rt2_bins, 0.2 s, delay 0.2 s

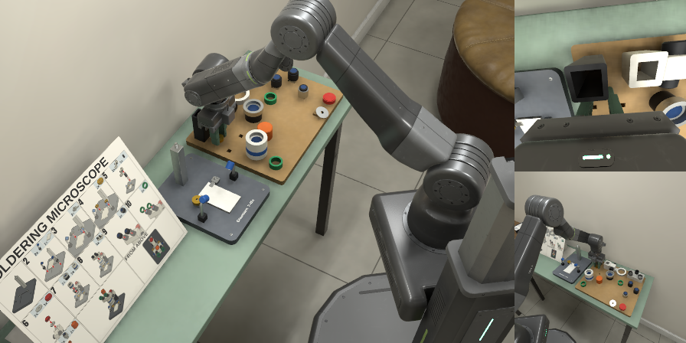R 451 469 20, 0 -1 -100, 80 -60 0, 24. Base. Camera -688 505 1236, 63 -8 -77, -13 -99 -1

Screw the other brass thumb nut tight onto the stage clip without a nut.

0 106 131 138 129 128 179 216 128 128 128
